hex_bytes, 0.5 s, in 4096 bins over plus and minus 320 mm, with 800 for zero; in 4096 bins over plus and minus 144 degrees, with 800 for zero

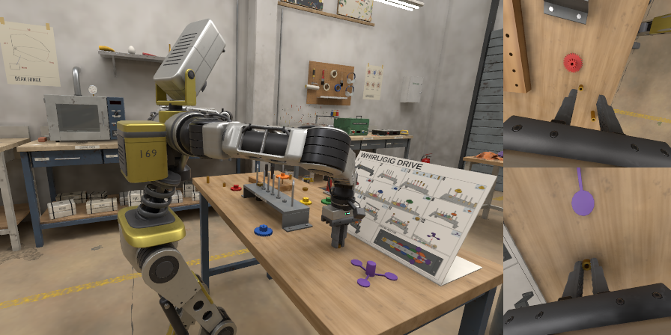R 277 393 724, 0 100 0, -91 0 -42, 14. L -127 243 1291, 0 100 0, -91 0 -42, 35. Base. Camera 407, 1 22 98, 100 -2 0

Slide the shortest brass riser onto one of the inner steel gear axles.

7E97F6756800800800FFF800800800800800800AEF800800800
